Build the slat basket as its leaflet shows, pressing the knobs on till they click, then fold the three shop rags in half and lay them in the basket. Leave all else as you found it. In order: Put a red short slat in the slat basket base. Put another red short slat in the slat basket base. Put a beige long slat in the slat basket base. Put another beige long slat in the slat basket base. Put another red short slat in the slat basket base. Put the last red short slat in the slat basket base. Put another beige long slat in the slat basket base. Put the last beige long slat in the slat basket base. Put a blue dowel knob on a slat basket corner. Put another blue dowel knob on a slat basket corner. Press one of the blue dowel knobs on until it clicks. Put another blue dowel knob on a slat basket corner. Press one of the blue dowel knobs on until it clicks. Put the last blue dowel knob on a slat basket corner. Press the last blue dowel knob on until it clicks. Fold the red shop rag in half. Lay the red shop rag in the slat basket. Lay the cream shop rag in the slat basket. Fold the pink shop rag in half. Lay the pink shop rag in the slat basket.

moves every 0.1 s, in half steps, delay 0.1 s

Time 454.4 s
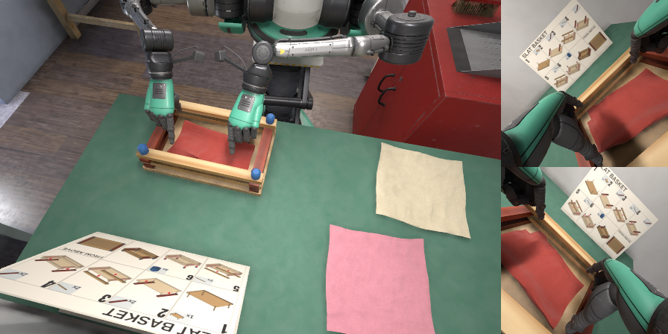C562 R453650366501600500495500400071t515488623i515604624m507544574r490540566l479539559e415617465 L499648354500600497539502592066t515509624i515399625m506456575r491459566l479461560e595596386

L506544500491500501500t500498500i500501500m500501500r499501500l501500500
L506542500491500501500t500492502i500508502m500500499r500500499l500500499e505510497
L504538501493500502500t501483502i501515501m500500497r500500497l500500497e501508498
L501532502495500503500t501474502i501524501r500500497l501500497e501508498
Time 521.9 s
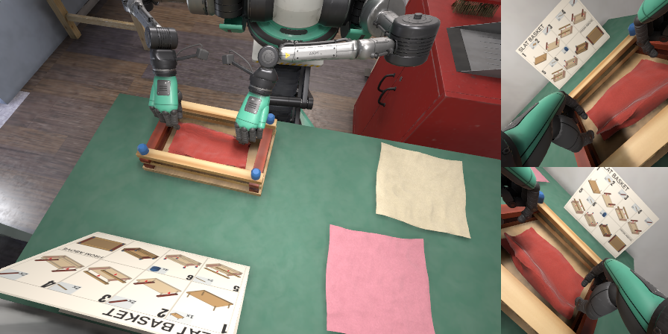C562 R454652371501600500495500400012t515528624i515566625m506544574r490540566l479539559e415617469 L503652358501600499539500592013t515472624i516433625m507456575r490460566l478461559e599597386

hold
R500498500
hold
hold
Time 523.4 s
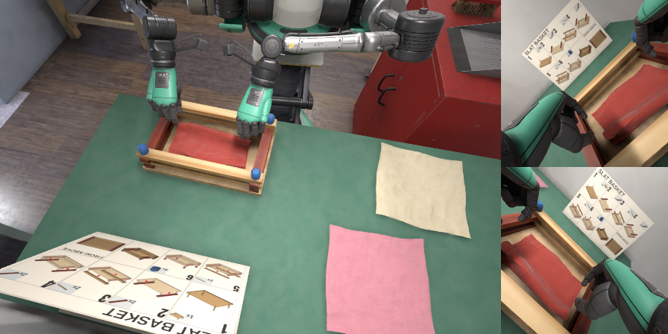C562 R456644370501600500495500400014t515526624i515567625m506544574r490540566l479539559e415616466 L505645357501600499539500592015t515474624i515432625m507456575r490460566l478461559e601594387

R553466497i500503500 L561468498i500497500e559488512
R572476497t501496500i500504500e503482449 L578478497t500504500i500496500e576494519
R585486497t500497500 L593486497e588500521
R594490495t500495500i500504500 L601490498t500505500i500496500e594506527
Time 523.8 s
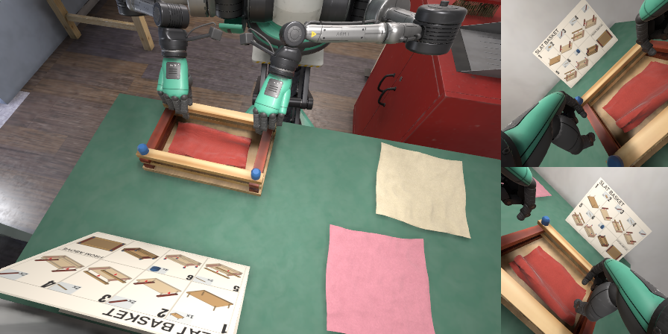C562 R466638370501600501495501400019t515523624i515571625m506544574r490540566l479539559e416614458 L517638357500600499539501592020t515477624i515429625m507456575r490460566l478461559e613592389

R599498497t500497500 L604496496t500503500e595516531
R599500497500502500500t500496500i500503500 L604500496t500504500i500496500e593520537
R599500497i500502500 L604502496i500498500e593522545
R599500497t500497500i500503500 L604502496500502500500t501504500i500496500e589524552
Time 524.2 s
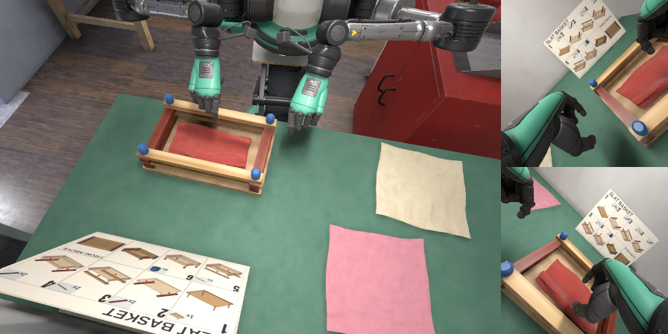C562 R487637369501600501495501400026t515519624i515575625m506544574r490540566l479539559e420609442 L539637356500600499539501592027t515482624i515424625m507456575r490460566l478461559e633595396

R601506498500500500500 L606508497i500498500e585532557
R600504493t500497500i500504500 L604506496t500504500i500496500
R600506495498502499500i500502500 L604508496501502498500i500498500
R599508497t500496500i500503500 L604508496t500504500i500496500
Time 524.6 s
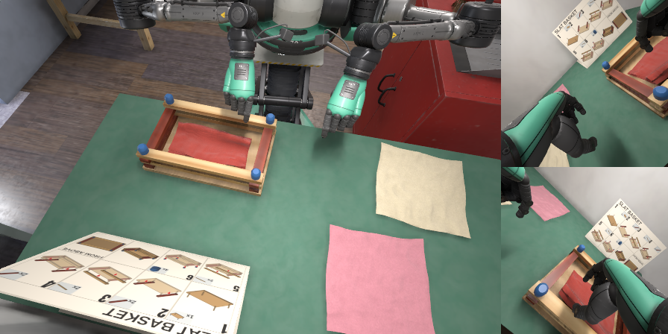C562 R508637369501600501494501400030t515516624i515578625m506544574r490540566l479539559e430603425 L561638356500600499540501592032t515486624i515421625m507456575r490460566l478461559e651601408

R599508497500502500500e578476430 L604508496500502500500t500502500i500498500
R599508497500502500500t500496500i500504500e582474437 L604508496502502501500t500504500i500496500
R600506495t500498500i500502500 L604508496t500502500i500498500
R598506494498502499500t500497500i500504500 L604508496501502498500t500504500i500496500
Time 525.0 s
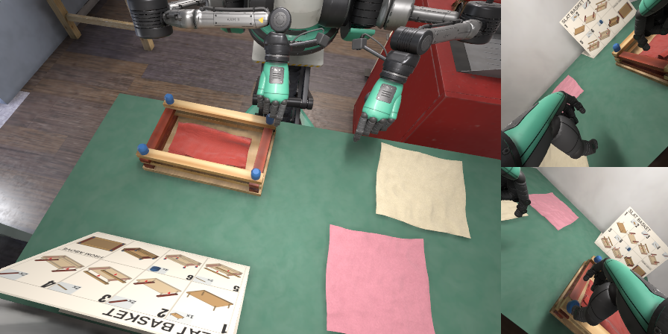C562 R529639368501600501493501400036t515512624i515582625m506544574r490540566l479539559e446599410 L582640355500600499542501591038t515489624i515417625m507456575r490460566l478461559e663609423

R598506494i500502500 L604508496t500502500i500498500
R599508497t500496500i500504500e593490464 L604508496500502500500t500504500i500496500
R599508497498502499500t500498500i500502500e597490471 L602508496500502500500t500502500i500498500
R599506497t500496500i500503500e597494477 L600508495t500503500i500497500
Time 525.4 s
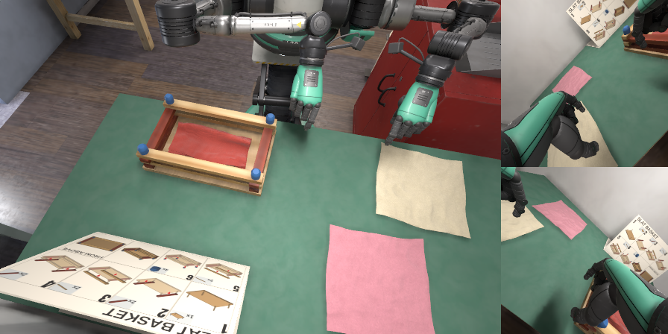C562 R549641367501600501492501400041t515509624i515585625m506544574r490540566l479539559e466597400 L604641354500600499543501590043t515493624i515413625m507456575r490460566l478461559e669615438

R597508496t500498500e595500483 L595508496501502498500
R595508496500502500500t500497500i500502500e597500490 L583506496
R590506494e593500497 L568504498500502500500
R576504496i500501500 L547502498
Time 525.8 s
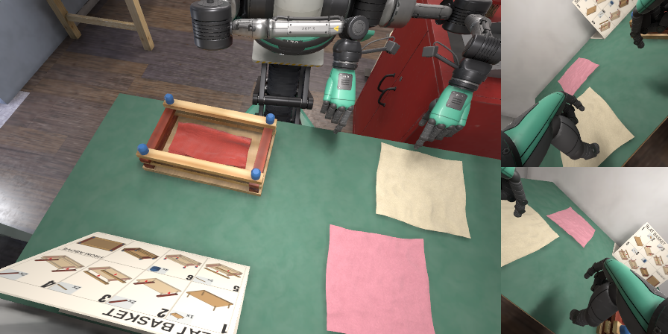C562 R570642367500600501490501400045t515505624i515588625m506544574r490540566l479539559e486596397 L624643353500600499544501590047t515495624i515411625m507456575r490460566l478461559e671619448

R561502498 L530500499
R542502500
R525502499
R511500499
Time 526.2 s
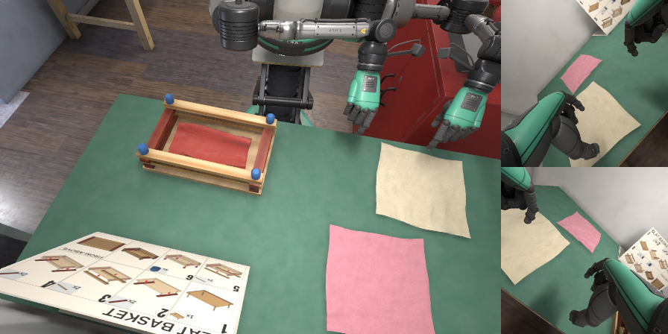C562 R584643366500600501490501401047t515504624i515589625m506544574r490540566l479539559e500597398 L631644353500600499545501590047t515495624i515411625m507456575r490460566l478461559e671620450

R502500501498500499500
hold
hold
hold
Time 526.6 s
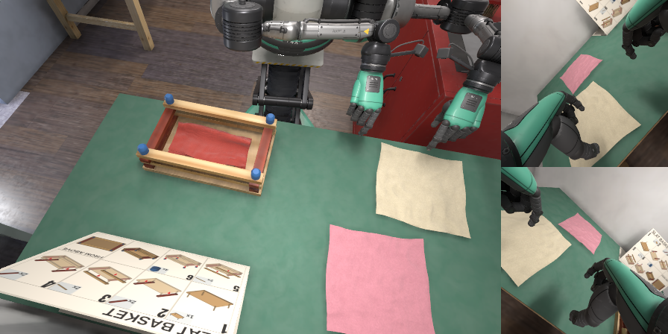C562 R585644366501600500490500401047t515504624i515589625m506544574r490540566l479539559e502597398 L631644353500600499544501590047t515495624i515411625m507456575r490460566l478461559e671620450

B505505500
B512513500
L503502497 B521523500
B528531500
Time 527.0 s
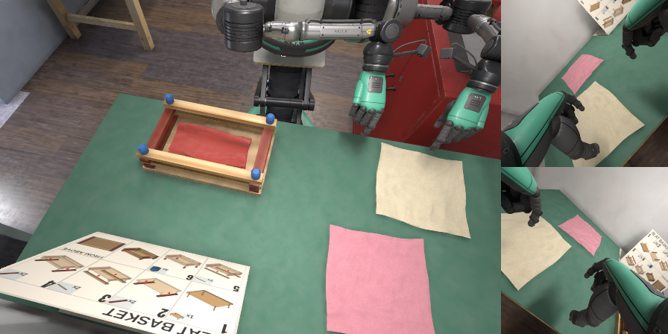C562 R587643364501600500490500401047t515504624i515589625m506544574r490540566l479539559e503597395 L633643350501600498545501590047t515495624i515411625m507456575r490460566l478461559e673620448

B533537500
B535539500
B534537500
R499498502 B530533500
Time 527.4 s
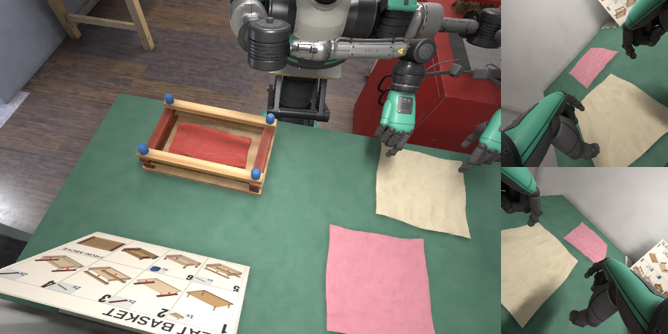C562 R602644348501600500490500401047t515504624i515589625m506544574r490540566l479539559e516597381 L648644334500600499544501590047t515495624i515411625m507456575r490460566l478461559e686620434

B525528500
B518520500
B509510500
hold
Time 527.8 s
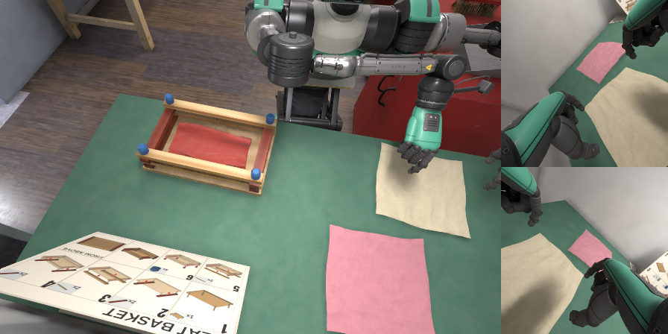C562 R612644337500600501490501401047t515504624i515589625m506544574r490540566l479539559e527597369 L658644323500600499544501590047t515495624i515411625m507456575r490460566l478461559e697620421

hold
hold
hold
hold
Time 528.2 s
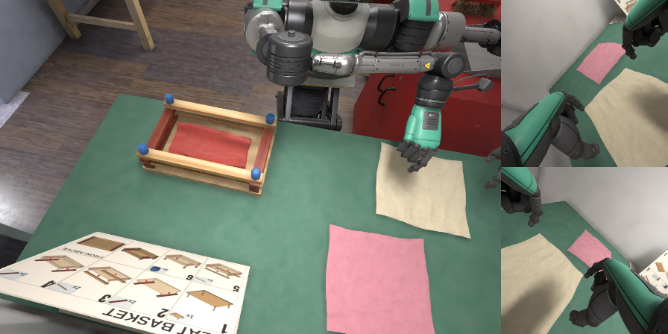C562 R611643338501600500490500401047t515504624i515589625m506544574r490540566l479539559e528597369 L657643324500600499545501590047t515495624i515411625m507456575r490460566l478461559e698620421

hold
hold
R499506502 L499506502
R499516502 L500518500
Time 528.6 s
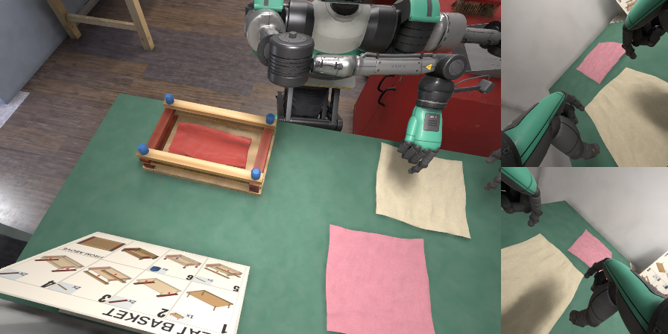C562 R611644337501600500490500401047t515504624i515589625m506544574r490540566l479539559e528597369 L658644324500600499544501590047t515495624i515411625m507456575r490460566l478461559e698620421

R501532502 L500534500
R501542504 L500544500
R500554506 L499554502
R500558506 L499558502
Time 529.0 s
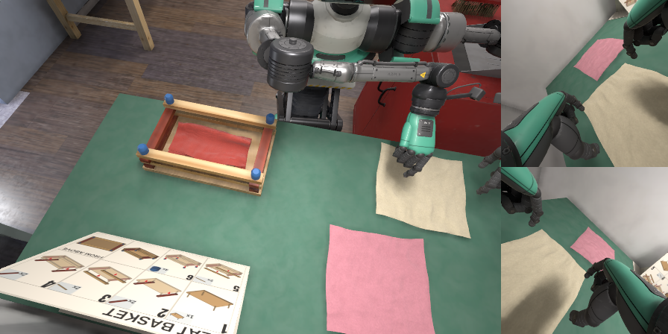C562 R612651338501600500490500401047t515504624i515589625m506544574r490540566l479539559e528600368 L658652324500600499544501590047t515495624i515411625m507456575r490460566l478461559e698620423

R501556504 L500556500
R501550504e500542492 L500552500502500501500
R499544504e496542493 L500542500
R499538502e500542494 L500536500
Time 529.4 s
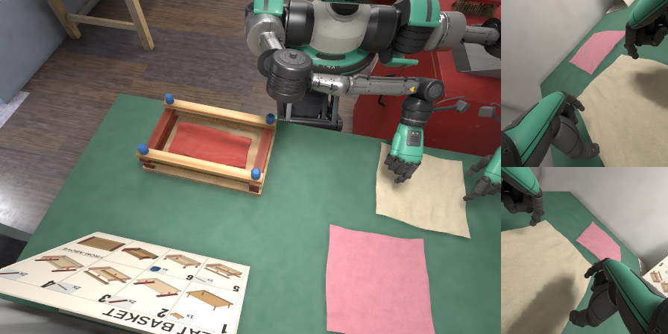C562 R612662339501600501489501401047t515504624i515589625m506544574r490540566l479539559e528606366 L658663324500600500544500590047t515495624i515411625m507456575r490460566l478461559e698621424

R500530500e499534496 L500528500
R501526502e499530498 L499526502
R499516502 L499518502
R499510502 L499512502
